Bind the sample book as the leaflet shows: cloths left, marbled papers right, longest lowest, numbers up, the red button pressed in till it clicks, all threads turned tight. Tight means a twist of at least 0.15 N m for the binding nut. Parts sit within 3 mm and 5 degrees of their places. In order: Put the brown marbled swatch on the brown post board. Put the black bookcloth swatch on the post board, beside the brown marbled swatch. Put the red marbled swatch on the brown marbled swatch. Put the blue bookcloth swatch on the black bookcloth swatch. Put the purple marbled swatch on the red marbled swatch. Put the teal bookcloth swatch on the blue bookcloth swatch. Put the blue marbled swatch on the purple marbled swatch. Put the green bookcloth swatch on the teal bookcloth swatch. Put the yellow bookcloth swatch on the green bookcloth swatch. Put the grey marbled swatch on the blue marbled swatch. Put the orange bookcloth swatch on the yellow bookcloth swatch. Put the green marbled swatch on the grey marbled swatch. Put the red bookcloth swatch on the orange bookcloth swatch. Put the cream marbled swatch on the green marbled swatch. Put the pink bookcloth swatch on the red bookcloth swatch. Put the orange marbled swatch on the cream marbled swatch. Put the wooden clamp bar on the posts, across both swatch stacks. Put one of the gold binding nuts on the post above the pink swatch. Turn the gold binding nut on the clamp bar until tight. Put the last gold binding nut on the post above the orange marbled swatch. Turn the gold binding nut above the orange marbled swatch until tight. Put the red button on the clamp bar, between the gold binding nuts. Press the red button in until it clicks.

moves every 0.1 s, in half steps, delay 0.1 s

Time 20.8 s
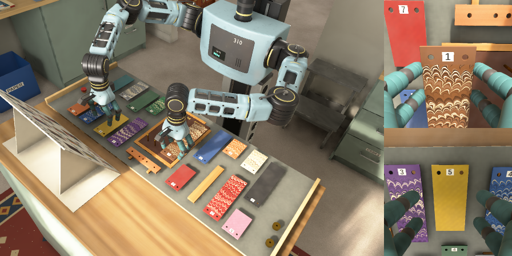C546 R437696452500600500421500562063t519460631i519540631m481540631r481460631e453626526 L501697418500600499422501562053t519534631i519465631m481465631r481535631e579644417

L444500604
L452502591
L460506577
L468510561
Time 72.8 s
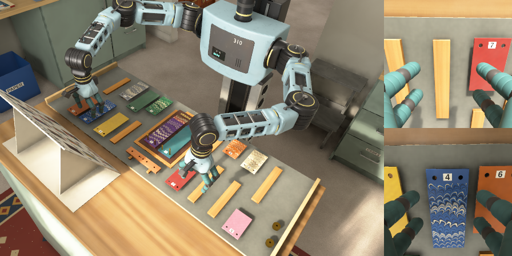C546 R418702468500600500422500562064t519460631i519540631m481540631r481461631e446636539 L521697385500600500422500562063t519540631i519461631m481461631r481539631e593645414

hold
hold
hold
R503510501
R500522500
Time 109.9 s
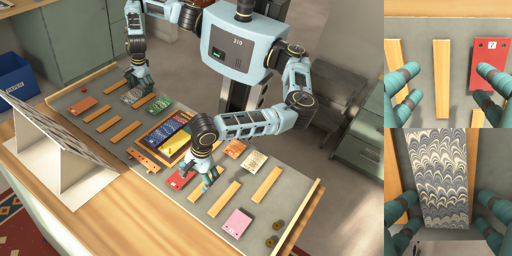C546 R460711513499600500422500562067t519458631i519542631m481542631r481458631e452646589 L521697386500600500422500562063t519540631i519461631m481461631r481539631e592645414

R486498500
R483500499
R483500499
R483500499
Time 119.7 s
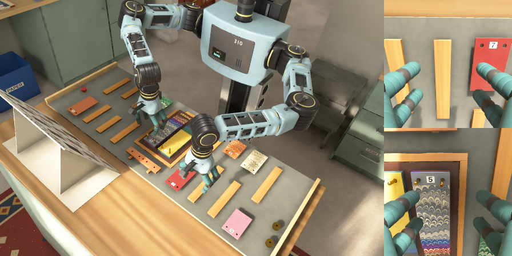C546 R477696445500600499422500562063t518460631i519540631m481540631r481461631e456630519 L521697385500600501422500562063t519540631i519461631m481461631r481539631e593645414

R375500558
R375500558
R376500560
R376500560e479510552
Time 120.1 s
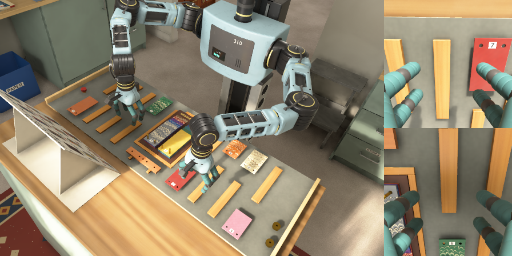C546 R456696454500600499422501562063t518460631i519540631m481540631r481460631e450631531 L521697385500600500422500562063t519540631i519461631m481461631r481539631e593645414

R376502560e484508549
R375500558e488506537
R377502557
R380502555
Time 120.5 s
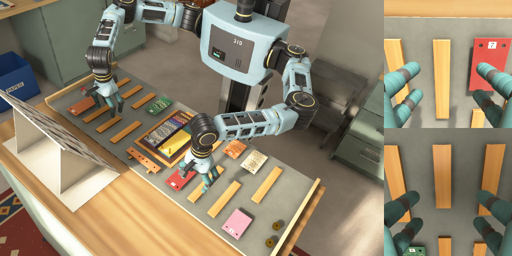C546 R435696464501600499422501562063t518460631i519540631m481540631r481460631e446633540 L521697385500600500422500562063t519540631i519461631m481461631r481539631e593645414

R388504552
R402510548
R416518540
R433524532
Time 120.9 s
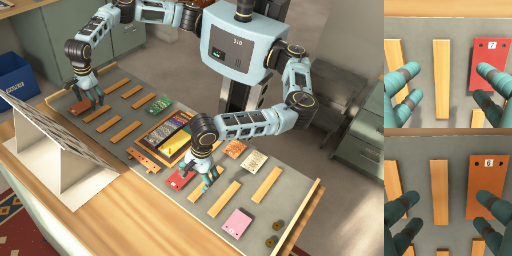C546 R416697473501600499422501562063t518460631i519540631m481540631r481460631e445635544 L521697386500600500422500562063t519540631i519461631m481461631r481539631e593645414

R449526524501502502500
R464522519
R477516513
R488508508
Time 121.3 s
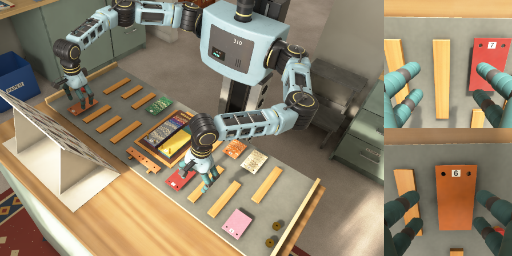C546 R406701478501600500422501563063t518460631i519540631m481540631r481460631e445639544 L521697386500600500422500562063t519540631i519461631m481461631r481539631e593645414

hold
hold
hold
hold
hold
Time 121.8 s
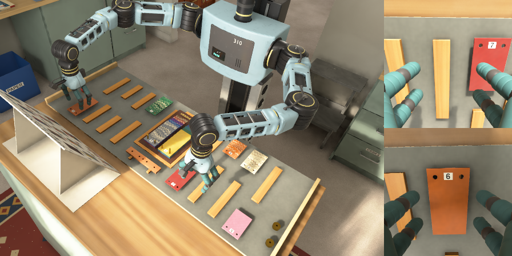C546 R404702479500600500422500563063t518460631i519540631m481540631r481460631e445639544 L521697385500600500422500562063t519540631i519461631m481461631r481539631e593645414

R504498499
R504496499
hold
hold
hold
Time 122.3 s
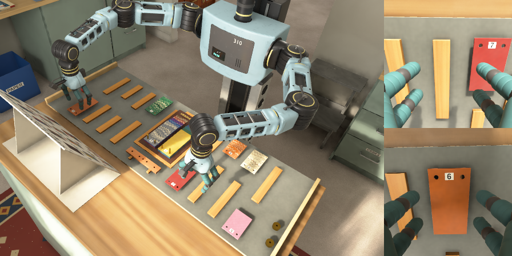C546 R404702478500600500422500563063t518460631i519540631m481540631r481460631e445639543 L521697386500600500422500562063t519540631i519461631m481461631r481539631e593645414

R501510502
R499522503500498500500
R498536501e503510486
R500540500
R501536502
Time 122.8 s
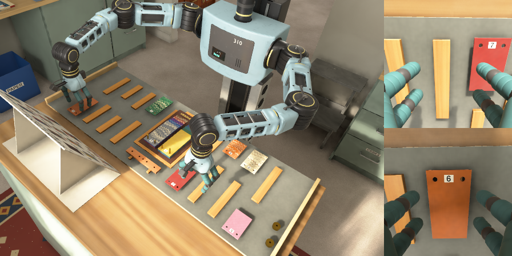C546 R404705478500600500422500562063t518460631i519540631m481540631r481460631e445640543 L521697386500600500422500562063t519540631i519461631m481461631r481539631e593645414

R503528505t500505500i500495500m500495500r500505500
R502516503
Rt500505500i500495500m500495500r500505500
Rt500501500i500499500m500499500r500501500
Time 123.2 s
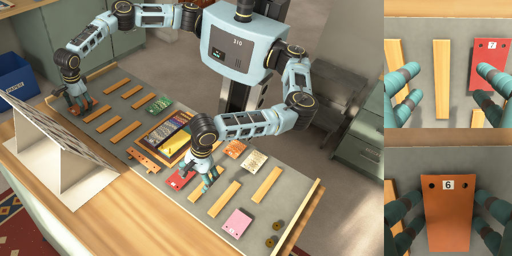C546 R404711479500600500422500562057t518464631i519537631m481537631r481463631e445642542 L521697385500600500422500562063t519540631i519461631m481461631r481539631e593645414

Rt500504499i500494499m500494499r500506499
Rt500507499i500488499m500488499r500512499
R503496501t500509499i500486498m500486498r500514498
R503476501
R504454499
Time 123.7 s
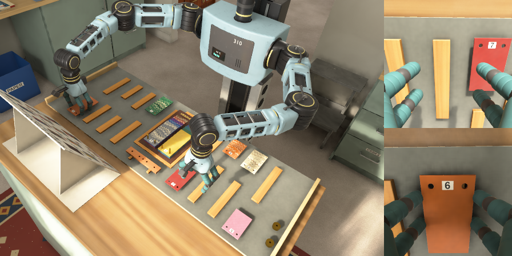C546 R403711479500600500422500562053t518465631i519535631m481535631r481465631e445642542 L521697386500600500422500562063t519540631i519461631m481461631r481539631e593645414

R520426494
R542414484
R574430471
R601460457e506472494
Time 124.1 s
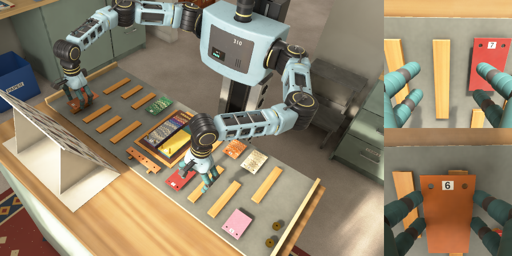C546 R407700477500600500422500562053t518465631i519535631m481535631r481465631e445638544 L521697386500600500422500562063t519540631i519461631m481461631r481539631e593645414

R619484448
R627496445
R629498444
R629500444
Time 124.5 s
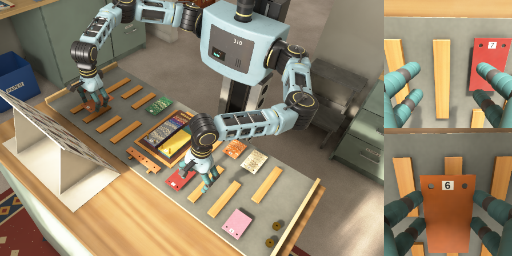C546 R426696468499600500422499562053t518465631i519535631m481535631r481465631e446634543 L521697385500600500422500562063t519540631i519461631m481461631r481539631e593645414

R629500444e516488449
R630500446
R630500446
R628500447
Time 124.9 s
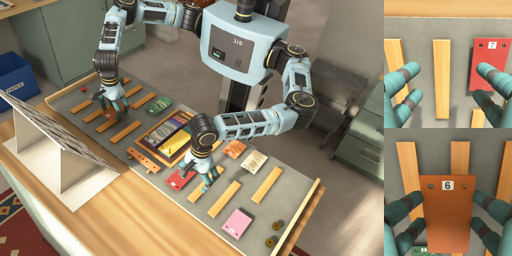C546 R447696458499600500422499562053t518465631i519535631m481535631r481465631e448632536 L521697385500600500422500562063t519540631i519461631m481461631r481539631e593645414

R627500445
R627498445e540490426
R627498445
R625498447
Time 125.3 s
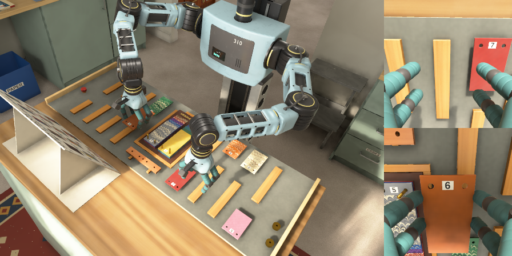C546 R468696448500600501422499562053t518466631i519535631m481535631r481465631e453631525 L521697385500600500422500562063t519540631i519461631m481461631r481539631e593645414

R620500450
R615500453
R602500459
R590504465e553502446
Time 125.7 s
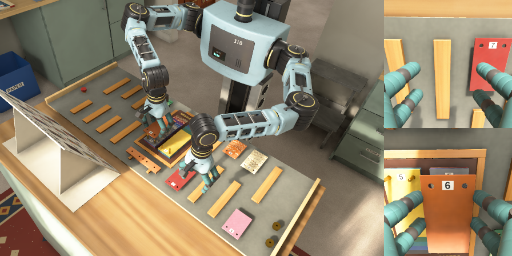C546 R487697439500600501422499562053t518465631i519535631m481535631r481465631e461630512 L521697385500600500422500562063t519540631i519461631m481461631r481539631e593645414

R572508472
R557512477
R541514485
R527512490
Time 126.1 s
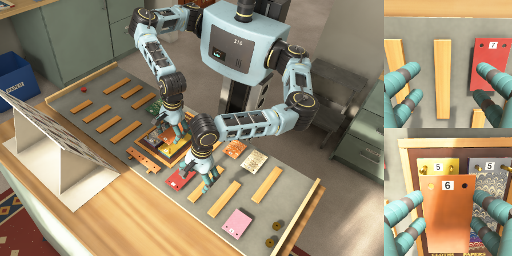C546 R499698434500600501422499562053t518465631i519535631m481535631r481465631e469631504 L521697385500600500422500562063t519540631i519461631m481461631r481539631e593645414

R514506496
hold
hold
hold
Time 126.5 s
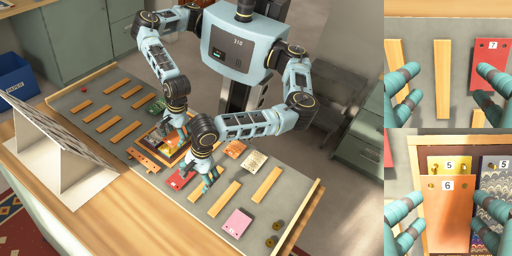C546 R502699433500600500422500562053t518465631i519535631m481535631r481465631e471632502 L521697385500600500422500562063t519540631i519461631m481461631r481539631e593645414

hold
hold
R499500503
R498500504
R496500505
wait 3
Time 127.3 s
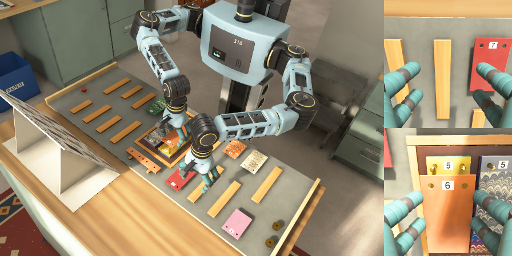C546 R502700433500600500422500562053t518466631i519535631m481535631r481465631e471632502 L521697385500600500422500562063t519540631i519461631m481461631r481539631e593645414

hold
R494498494
R487500487
R486502485
R488504489
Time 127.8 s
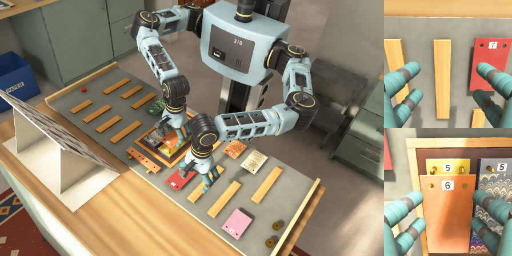C546 R501700432500600500422500562053t518465631i519535631m481535631r481465631e471632502 L521697385500600500422500562063t519540631i519461631m481461631r481539631e593645414

R494506494
R497506499
R499510503
R499512503
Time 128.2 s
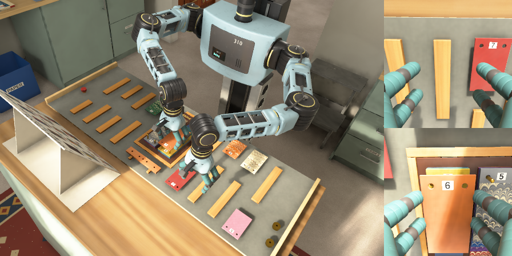C546 R499701430500600500422500562053t518466631i519535631m481535631r481465631e472634501 L521697385500600500422500562063t519540631i519461631m481461631r481539631e593645414

R499510503
hold
hold
R501500504
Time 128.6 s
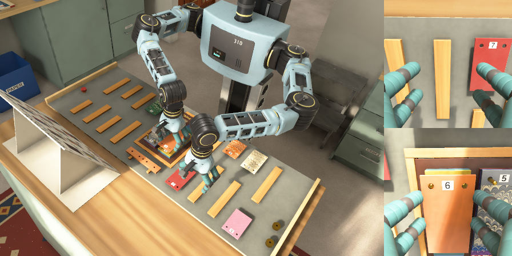C546 R499702430500600500422500562053t518465631i519535631m481535631r481465631e472635501 L521697385500600500422500562063t519540631i519461631m481461631r481539631e593645414

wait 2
R499500503
R501504502
R502508503
R501514504
